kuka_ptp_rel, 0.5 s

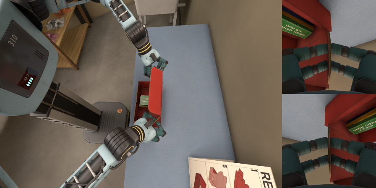R joints 49 50 -63 107 59 -55 -81, 538 -121 132, 43 41 -80, -68 73 0, 0, tips 19 -6 108, 19 6 108, -19 7 108, -19 -5 107. L joints 69 52 -87 106 63 -45 -76, 545 118 132, 45 -40 -80, 70 71 4, 0, tips 19 6 108, 19 -6 107, -19 -7 108, -19 6 108. Torso joints 792. Base. Camera 547 -218 682, -14 38 -91, 99 8 -12

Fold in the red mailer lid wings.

R: PTP_REL {A1 -3.67, A2 -7.84, A3 0.23, A4 5.10, A5 -24.25, A6 -15.70, A7 35.79}
R: SET_middle({middle_x 0.0, middle_y -0.8, middle_z -1.0})
R: SET_ring({ring_x 0.0, ring_y 0.4, ring_z 1.0})
L: PTP_REL {A1 -4.32, A2 -7.68, A3 2.67, A4 4.39, A5 -21.34, A6 -19.33, A7 37.67}
L: GRIP(0.2)
